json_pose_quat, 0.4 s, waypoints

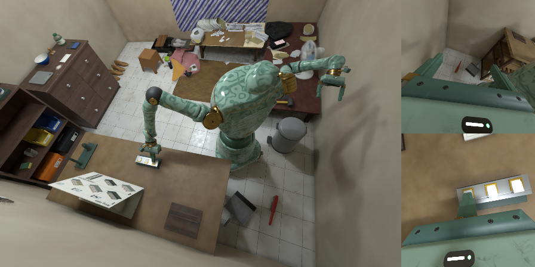R 59 -668 60, 45 -35 -82, -62 -79 0, 0. L 249 450 221, 69 -58 -44, -59 -80 14, 110. Base. Camera 618 -395 1141, -48 7 -87, 40 91 -14
{"right": {"position": [0.059, -0.668, 0.060], "rotation": [0.096, 0.901, -0.313, 0.283], "gripper": 0.000}, "left": {"position": [0.249, 0.450, 0.221], "rotation": [0.218, 0.817, -0.230, 0.481], "gripper": 0.110}, "base": [0.000, 0.000, 0.000]}

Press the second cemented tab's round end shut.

{"right": {"position": [0.071, -0.677, 0.055], "rotation": [0.097, 0.901, -0.313, 0.285]}}
